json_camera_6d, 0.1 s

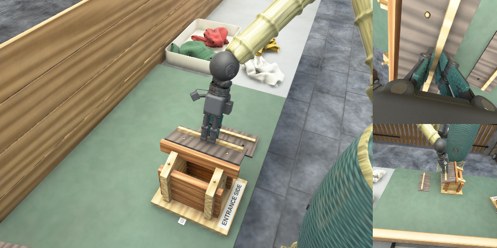R 77 36 923, -15 88 44, 41 -36 84, 14. Base. Camera 880, -1 -71 -70
{"arm": {"position": [0.077, 0.036, 0.923], "rotation": [-0.901, -0.304, 0.309, 0.408, -0.355, 0.841], "gripper": 0.014}, "base": [0.000, 0.000, 0.000]}

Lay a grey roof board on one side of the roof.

{"arm": {"position": [0.076, 0.041, 0.925], "rotation": [-0.901, -0.304, 0.309, 0.408, -0.355, 0.841], "gripper": 0.000}, "base": [0.000, 0.000, 0.000]}
